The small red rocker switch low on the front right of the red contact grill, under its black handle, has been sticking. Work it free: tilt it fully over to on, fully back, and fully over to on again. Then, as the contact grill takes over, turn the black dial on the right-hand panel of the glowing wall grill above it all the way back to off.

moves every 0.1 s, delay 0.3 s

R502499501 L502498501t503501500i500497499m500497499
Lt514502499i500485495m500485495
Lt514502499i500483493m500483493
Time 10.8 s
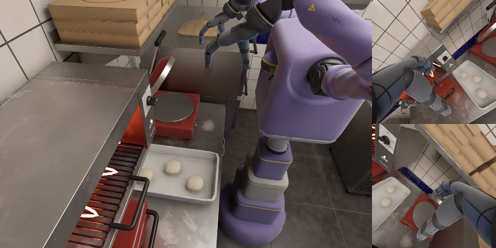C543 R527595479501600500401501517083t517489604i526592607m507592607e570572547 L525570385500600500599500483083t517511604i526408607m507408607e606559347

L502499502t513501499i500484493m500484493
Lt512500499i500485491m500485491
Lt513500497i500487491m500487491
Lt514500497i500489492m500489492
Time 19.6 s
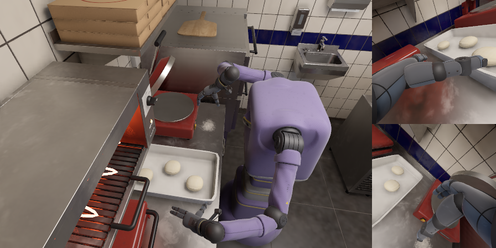C543 R527677479501600500401501517083t517489604i526592607m507592607e559663546 L503748359499593536592514464083t598498563i526370585m507370585e592726352

L468530490502491510500
L469520494501491509500
L475508498501492507500
L486501499500495504500
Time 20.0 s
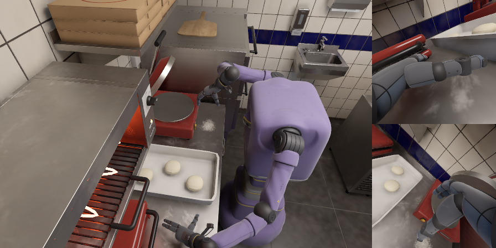C543 R527677479501600500401501517083t517489604i526592607m507592607e559663546 L491766353486590541593526473083t598498563i526370585m507370585e584730359

L495499500
L500498501
hold
hold
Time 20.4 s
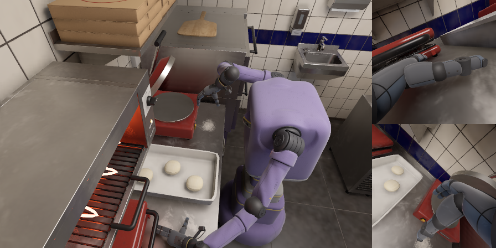C543 R527677479501600500401501517083t517489604i526592607m507592607e558663546 L482770352475588540592534481083t598498563i526370585m507370585e575730365

hold
hold
L501497500
hold
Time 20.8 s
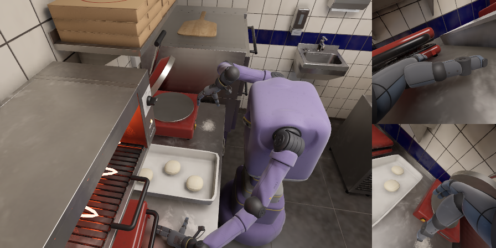C543 R527677479501600500401501517083t517489604i526592607m507592607e559663546 L481770352475588540592534481083t598498563i526370585m507370585e574730365

hold
hold
L499499515
L496501529
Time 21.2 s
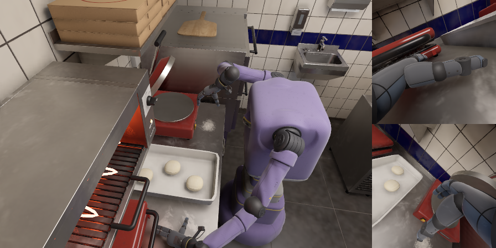C543 R527677479501600500401501517083t517489604i526592607m507592607e559663546 L481770351475588540592534481083t598498563i526370585m507370585e574729365

L494502535
L494501533501500500500
L494500522
L492499510
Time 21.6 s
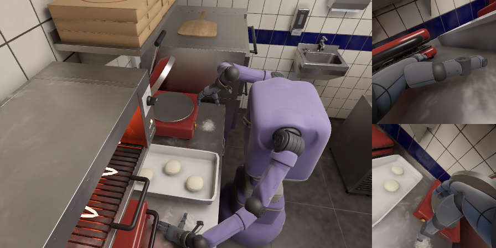C543 R528677479501600500401501517083t517489604i526592607m507592607e559663546 L480771359475588540592534481083t598498563i526370585m507370585e576733367

L492498504
L494498503
L495498503i500498497m500498497
L497498500i500496495m500496495
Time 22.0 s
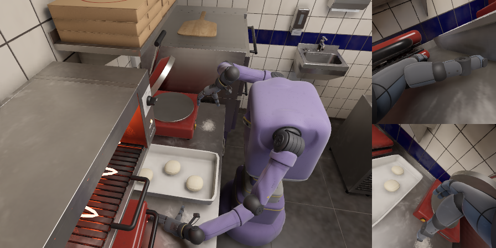C543 R528677479501600500401501517083t517489604i526592607m507592607e559663545 L476771367475588541592534482083t598498563i526371586m507371586e575735370

L505495485
L511491471i500497497m500497497
L511492478i500498498m500498498
L506495493i500501501m500501501
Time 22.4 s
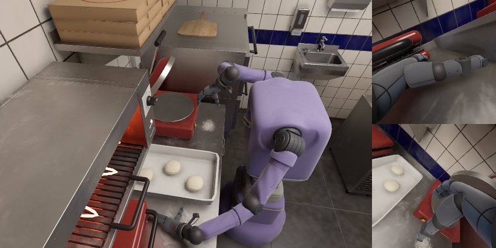C543 R528677480501600500401501517083t517489604i526592607m507592607e559663546 L476771366474588541592535482083t598498563i526372586m507372586e574735371

hold
R501499502 Li500501502m500501502
hold
hold
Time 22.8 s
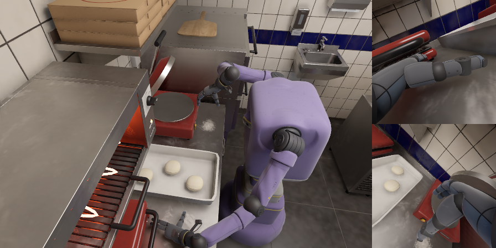C543 R528677479501600500401501517083t517489604i526592607m507592607e559663546 L478769359475588541592535482083t598498563i526369583m507369583e574732367

L501495515
L500492527499500500500
L497494523
L494496511
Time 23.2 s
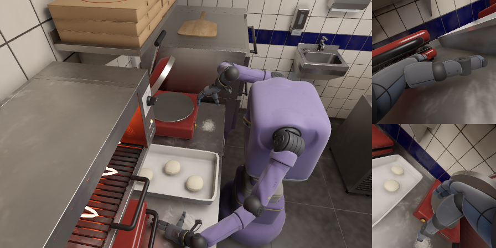C543 R527678479501600500401501517083t517489604i526592607m507592607e558663546 L478769359475588541592534482083t598498563i526370584m507370584e574732367

L492498504
L494498502
L496499502i500498496m500498496
R500499501 L498500500i500496493m500496493
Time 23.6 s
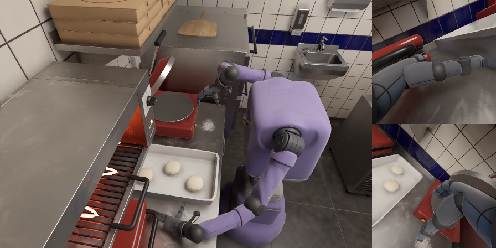C543 R527677480501600500401501517083t517489604i526592607m507592607e559663546 L476767367475588540592534482083t598498563i526370585m507370585e576735369

L505502492
L512504483i500496493m500496493
L512503486i500499498m500499498
Li500503504m500503504
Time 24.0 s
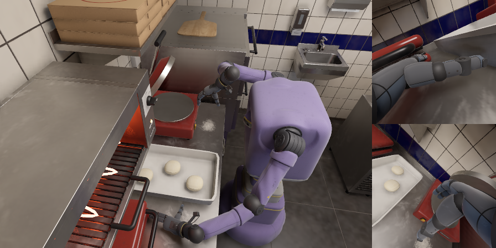C543 R528677480501600500401501517083t517489604i526592607m507592607e559663546 L476768367474588540592535481083t598498563i526369583m507369583e575735370

Li500504506m500504506
L501498502
hold
hold
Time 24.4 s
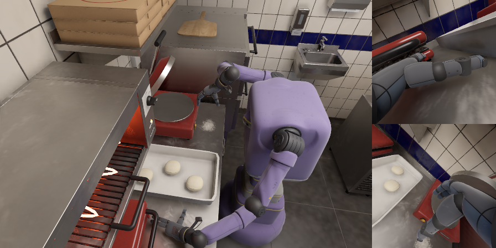C543 R527677479501600500401501517083t517489604i526592607m507592607e559663546 L479769362475588540592534481083t598498563i526368581m507368581e576734368

L501501509
L499504516
L496503515
L493500508
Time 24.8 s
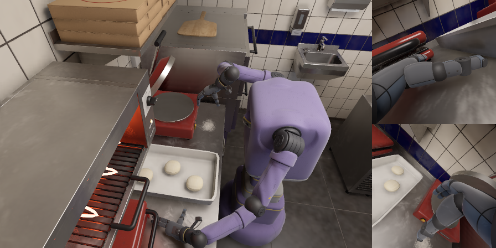C543 R527677479501600500401501517083t517489604i526592607m507592607e559663546 L479770362475588540592534482083t598498563i526370584m507370584e576734368

L492498504
L494498502
L496498502i500497496m500497496
L498498500i500495494m500495494
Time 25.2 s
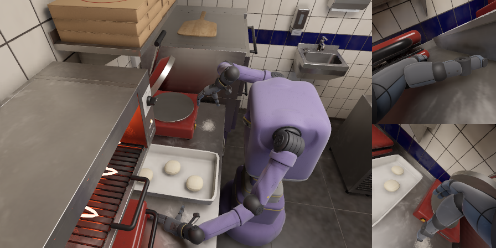C543 R527677479501600500401501517083t517489604i526592607m507592607e559663546 L476771367475588540592534481083t598498563i526370585m507370585e575736370

L505494491
L512490483i500496493m500496493
L512492487
L507496495i500502502m500502502
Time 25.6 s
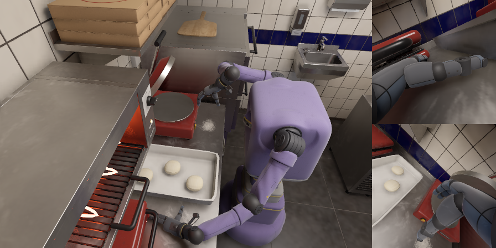C543 R528677479501600500401501517083t517489604i526592607m507592607e559663545 L476771367475588540592535481083t598498563i526370584m507370584e574735371

L502498500500500500500i500503504m500503504
L501498501i500503504m500503504
L504496501t492504511i500521518m500521518
L518489497t469508530i500551523m500551523
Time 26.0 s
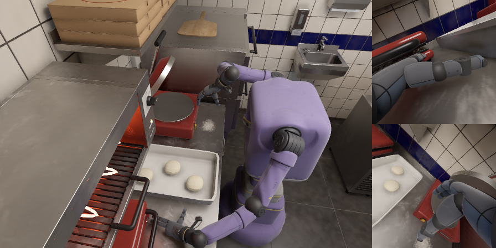C543 R527677479501600500401501517083t517489604i526592607m507592607e558663546 L479769362475588540592534481083t598498563i526368581m507368581e576734368

L532480494t444505539
L540471497t429497530e541504482
L540464501i500514501m500514501
L535459506t470492503i500513500m500513500
